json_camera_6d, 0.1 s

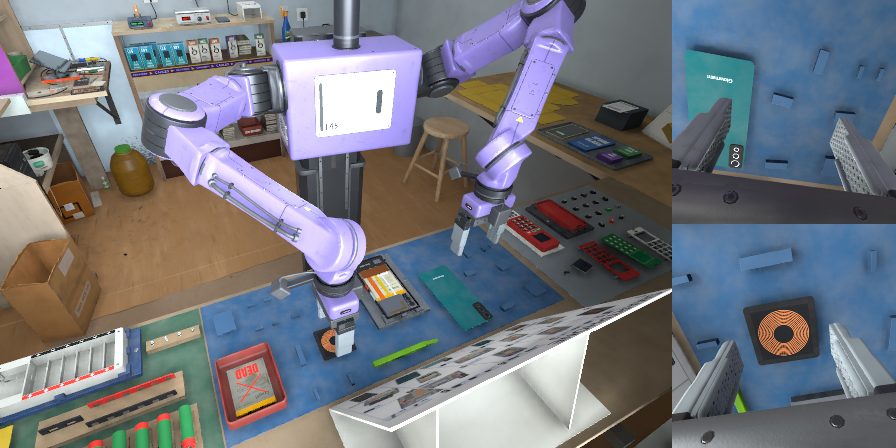R -3 193 677, 0 78 62, -38 -58 72, 77. L 302 38 797, 0 78 62, 92 -25 31, 88. Base. Camera 618, 0 -78 -62
{"right": {"position": [-0.003, 0.193, 0.677], "rotation": [-0.926, 0.234, -0.298, -0.379, -0.579, 0.722], "gripper": 0.077}, "left": {"position": [0.302, 0.038, 0.797], "rotation": [-0.401, -0.570, 0.717, 0.916, -0.250, 0.314], "gripper": 0.088}, "base": [0.000, 0.000, 0.000]}

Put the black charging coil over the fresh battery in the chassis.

{"right": {"position": [-0.003, 0.208, 0.689], "rotation": [-0.927, 0.231, -0.295, -0.375, -0.579, 0.724], "gripper": 0.077}, "left": {"position": [0.302, 0.038, 0.797], "rotation": [-0.401, -0.570, 0.717, 0.916, -0.250, 0.314], "gripper": 0.088}, "base": [0.000, 0.000, 0.000]}
